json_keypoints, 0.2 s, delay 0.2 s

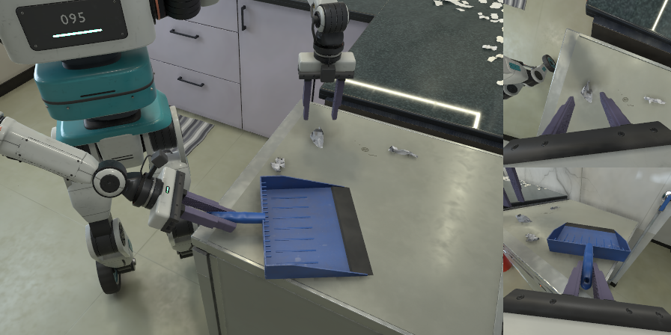R 504 228 38, 22 82 -53, 97 -25 0, 22. L 263 537 82, 0 0 -100, 29 96 0, 62. Camera 1060 128 728, -70 19 -69, 28 96 -2
{"right": {"points": [478.5, 130.0, 102.2, 484.1, 233.7, 38.5, 524.4, 223.1, 38.5]}, "left": {"points": [263.4, 536.7, 202.2, 275.2, 576.1, 82.2, 251.1, 497.3, 82.3]}}

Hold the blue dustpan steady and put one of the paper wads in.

{"right": {"points": [478.3, 129.9, 102.3, 494.4, 230.8, 38.6, 513.7, 225.7, 38.6]}, "left": {"points": [263.4, 536.5, 172.0, 275.2, 576.0, 52.0, 250.9, 497.2, 52.1]}}
